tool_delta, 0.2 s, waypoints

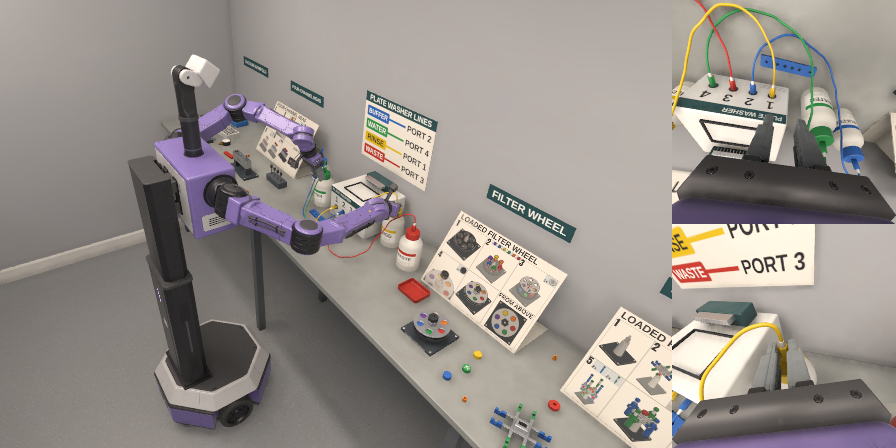R 283 917 1510, 47 37 80, 86 0 -50, 14. L -27 884 1669, 31 92 22, -57 0 82, 30. Base. Camera 1108, 3 56 83, 100 -5 0

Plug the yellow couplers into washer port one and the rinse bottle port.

R476503511501494501486 L501500501 B500500500
